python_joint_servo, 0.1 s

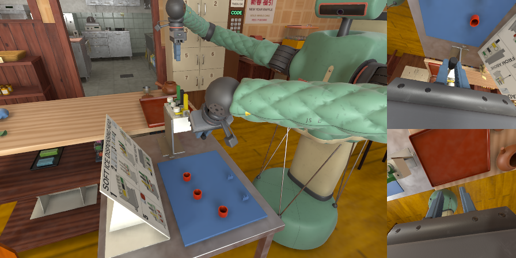R joints 120 70 -98 116 -72 104 -124, 625 -405 325, 0 -1 -100, -15 -99 1, 36. L joints 108 46 -107 108 126 -55 -46, 734 81 187, -6 -59 -80, 99 -10 0, 15. Torso joints 445. Base. Camera 994 561 519, -37 -78 -50, -90 43 1
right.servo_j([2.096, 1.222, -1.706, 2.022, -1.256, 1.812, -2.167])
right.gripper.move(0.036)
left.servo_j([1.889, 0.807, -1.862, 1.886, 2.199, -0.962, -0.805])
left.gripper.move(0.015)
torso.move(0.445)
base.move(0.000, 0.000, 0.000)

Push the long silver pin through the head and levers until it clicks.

right.servo_j([2.097, 1.224, -1.706, 2.021, -1.255, 1.813, -2.169])
left.servo_j([1.895, 0.739, -1.867, 1.890, 2.196, -0.901, -0.750])
left.gripper.move(0.000)
torso.move(0.444)
base.move(0.000, 0.000, -0.001)
